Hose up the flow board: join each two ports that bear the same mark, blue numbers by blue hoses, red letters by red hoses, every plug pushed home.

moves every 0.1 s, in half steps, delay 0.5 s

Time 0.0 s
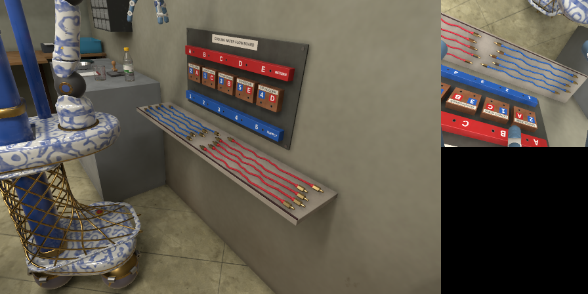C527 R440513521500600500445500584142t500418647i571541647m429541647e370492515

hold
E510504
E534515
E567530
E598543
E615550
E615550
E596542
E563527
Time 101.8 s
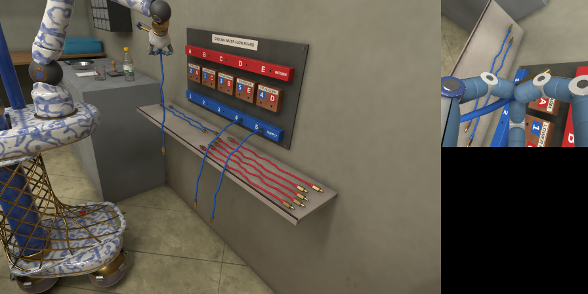C527 R437549557479564573575463554006t500492633i508504626m487511633e371487514

R563570484496536500500t500510493i499499501m511490491
R560568489494536499500
R560566493494536499500
R559564498496538500500
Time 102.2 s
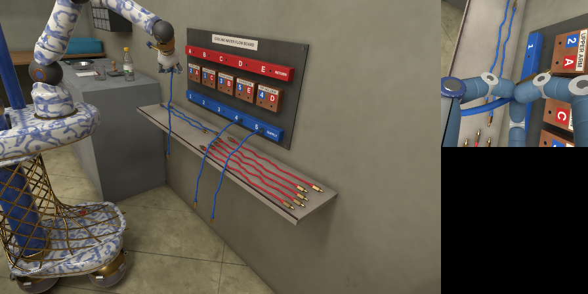C527 R453568549498567574586464535006t500492634i508504626m488511634e381493513

R562564501496538500500e528526507
R561562503496538500500
R560560505496538500500
R560558508496538500500
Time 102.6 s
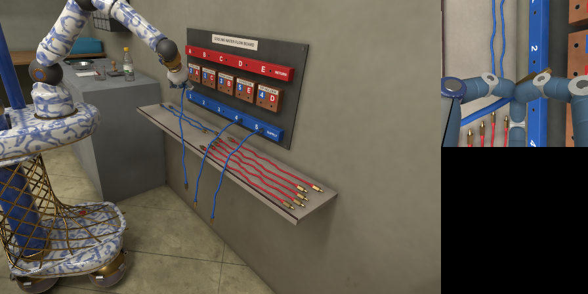C527 R465582546514570571592465516006t500492634i507504626m488511634e387497514

R560558508497538501500
R558556508497536501500
R553552508497534498500
R540538507497526498500
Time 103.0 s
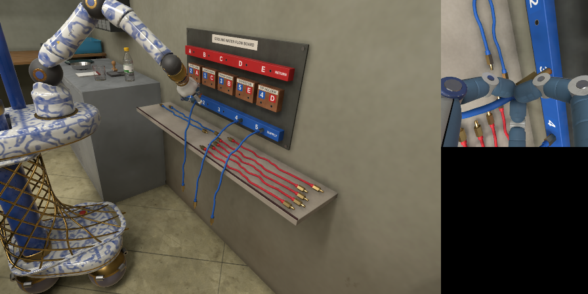C527 R479597545532572562594467491006t500492634i507504626m488511634e394503516

R526524506498518499500
R513510505
Rt500508495i501500502m508491494
R502496501
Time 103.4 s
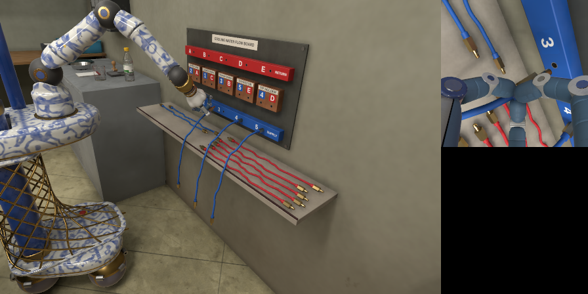C527 R494612546547574548587467464006t500493634i507505627m488511634e402514522

hold
hold
hold
R501496503498498499500
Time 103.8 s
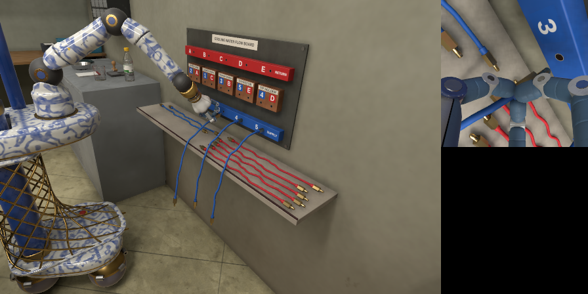C527 R499617546552575541583467455006t500493634i507505627m488511634e404516523

R503494506498494499500
R506492510498492499500
R507494511498494499500
hold
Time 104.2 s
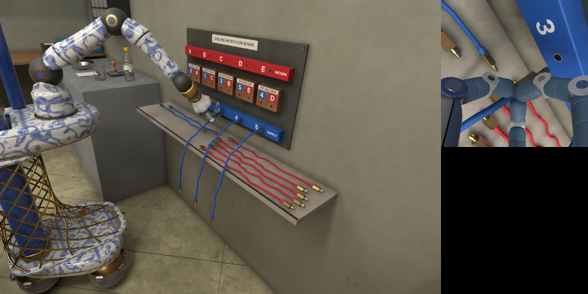C527 R499617546552574541583466455006t500493635i508505628m488511634e404516524

hold
hold
hold
hold
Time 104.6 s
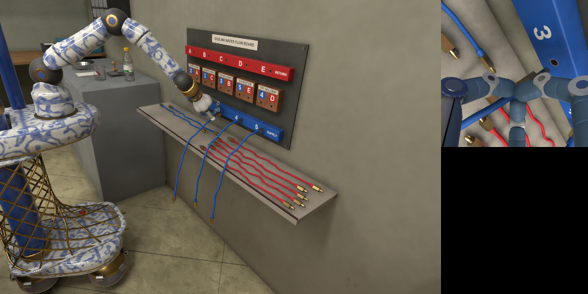C527 R500616548551575542584465459006t500493635i508505628m488511634e404517524

hold
R505498503
R509498505
R508498507
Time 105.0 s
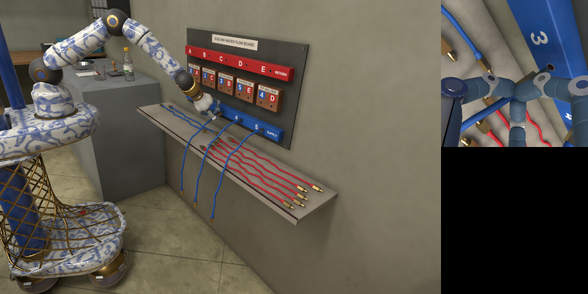C527 R500615548551575543585465460006t500493635i508505628m488511634e404517525

R508498507500502500500t500509494i500499501m509490493
R505494503503502495500t500510493i499499500m510490492
R503488502508500491500t500511492i498499500m511489491
R503484502510500487500i497498499m512489491
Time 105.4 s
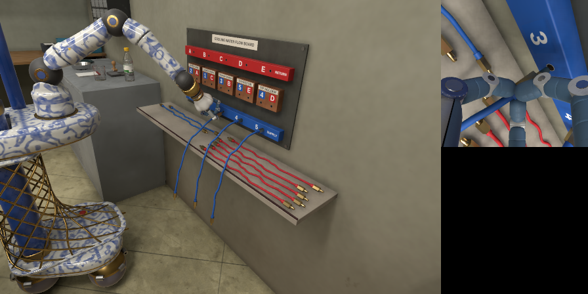C527 R501615549551574543585465460006t500493635i508505628m488511634e404517525

R504484505511500485500
R504484505511500485500
R506486506510498487500
hold
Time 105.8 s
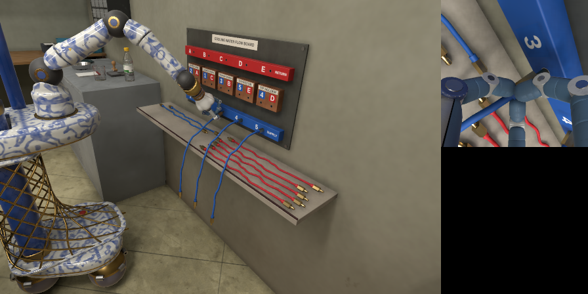C527 R502615549553573543583464458006t500493635i508504628m487511634e405517524

hold
R506496506501500498500
hold
hold
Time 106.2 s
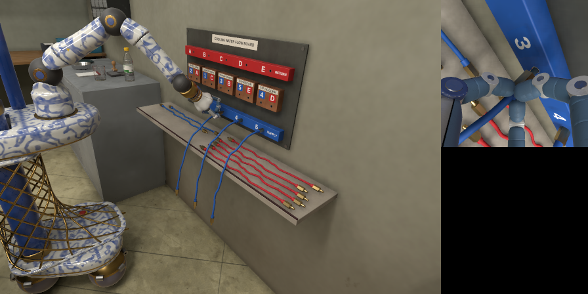C527 R502612550559565548580460456006t500492635i507504628m487511634e404516520

R510494511
R517494515t500514490i496497497m515488489
R519496516m515488488
R519496518
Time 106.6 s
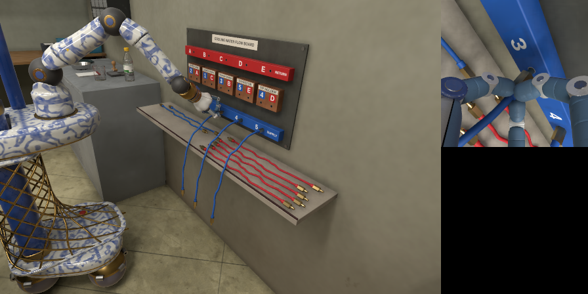C527 R502611550561562550579458455006t500492635i507504628m487511634e405516519

R525496521i496497497
R526496522
R519498518
hold
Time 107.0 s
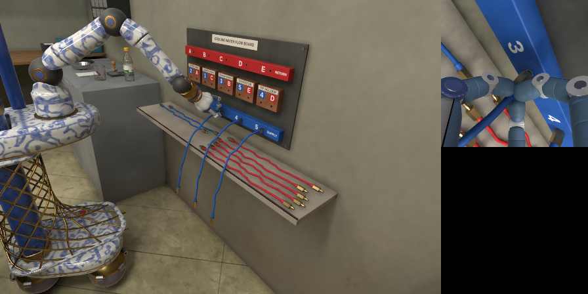C527 R503611551561562549579458455006t500492635i507504628m487511634e405517519

R514498513
R507498509
R502498504
R497498501
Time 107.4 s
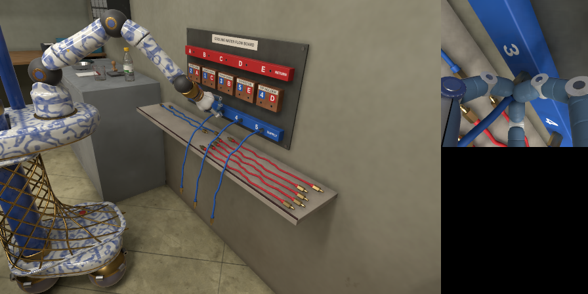C527 R504611551561562549579459455006t500491634i506504628m487510634e406518520

R497498501
hold
hold
hold
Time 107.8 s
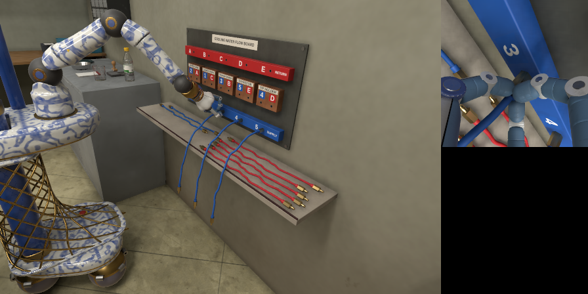C527 R504611551561562550579458455005t500491635i506504628m487510634e405517519

hold
hold
hold
hold
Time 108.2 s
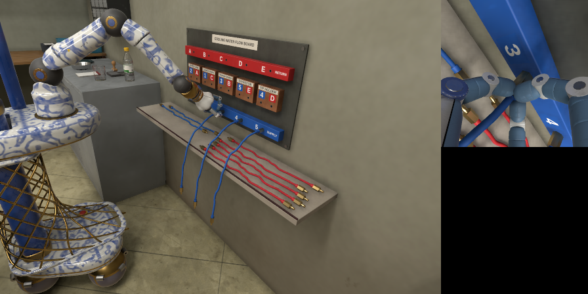C527 R504611551561562550579458455005t500492635i506505628m487511634e405517519

hold
hold
hold
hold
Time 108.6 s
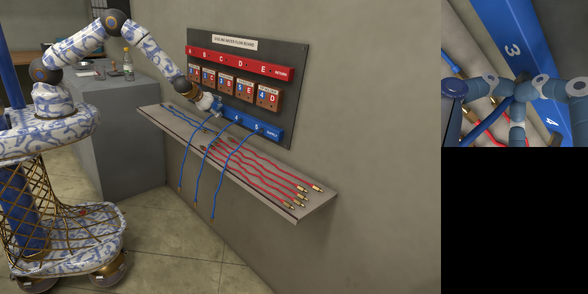C527 R504611551561562550579458455005t500493635i506505628m487511634e405517519

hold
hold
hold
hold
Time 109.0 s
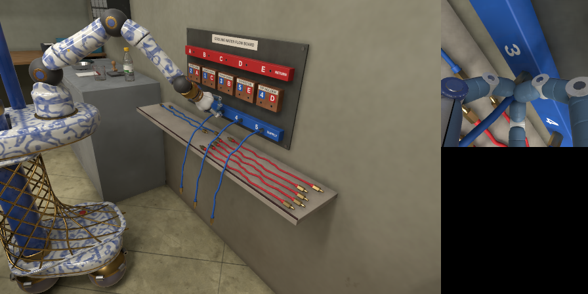C527 R504611551561562550579458455005t500492635i506505628m487511634e405517519

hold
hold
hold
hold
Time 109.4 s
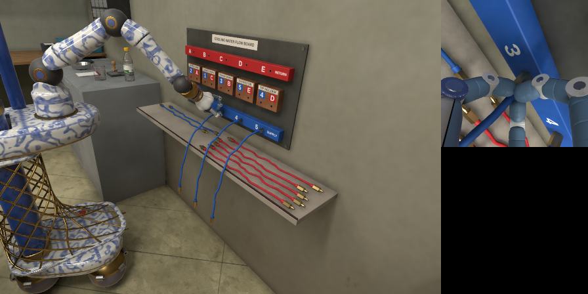C527 R504611551561562550579458455005t500492635i506505628m487511634e405517519

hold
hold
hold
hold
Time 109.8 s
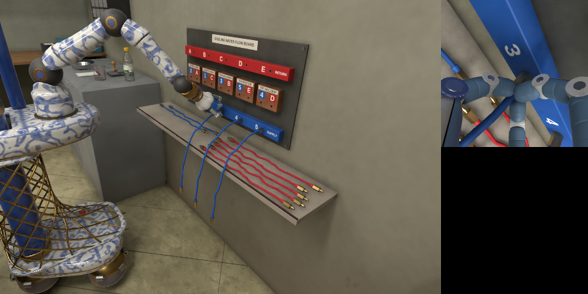C527 R504611551561562550579458455005t500492635i506505628m487511634e405517519

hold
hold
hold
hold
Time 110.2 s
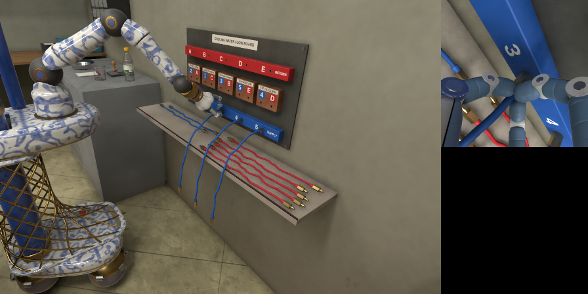C527 R504611551561562550579458455005t500492635i506505628m487511634e405517519

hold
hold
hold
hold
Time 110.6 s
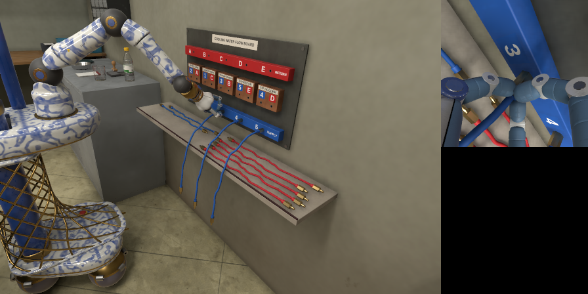C527 R504611551561562550579458455005t500492635i506505628m487511634e405517519

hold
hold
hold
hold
